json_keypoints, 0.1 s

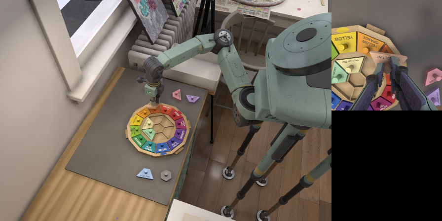R 662 -75 99, 1 -1 -100, -30 -95 1, 12. Base. Camera 492 725 1172, 8 -57 -82, -99 -16 2
{"arm": {"points": [661.3, -73.6, 219.4, 667.2, -59.1, 99.3, 657.3, -90.1, 99.5]}, "base": [0.0, 0.0, 0.000]}

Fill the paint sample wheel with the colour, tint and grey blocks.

{"arm": {"points": [647.6, -36.9, 218.9, 656.7, -32.8, 98.9, 643.2, -48.1, 99.1]}, "base": [-0.2, 0.0, 0.000]}
